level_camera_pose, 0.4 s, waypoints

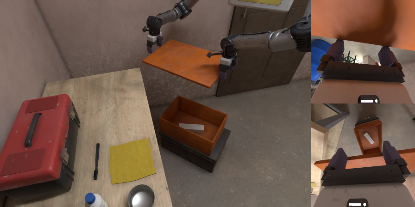R -47 656 1189, -5 100 4, 60 -1 80, 94. L 353 663 887, 5 100 -4, 60 0 80, 92. Base. Camera 1629, -5 71 71, 100 6 0
R488664547495600504560499580094 L588666472505600496560500580092 B500500500

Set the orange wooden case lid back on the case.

R491664545498600501560500580094 L584664474501600499560500580092 B455546526
